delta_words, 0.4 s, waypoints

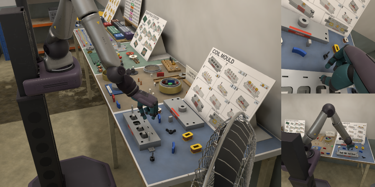R 11 630 998, 3 100 1, 99 -3 -10, 9, tips 15 29 124, 15 63 126, 6 43 74, -10 40 65, -21 39 59. Base. Camera 706, -2 46 89, 100 4 0

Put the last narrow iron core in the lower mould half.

R right 51 down 1 away 38 tipaway 1 cw 30 tipleft 1 open 1t500500500i500502500m499500500r500500500l500500500 B500500500
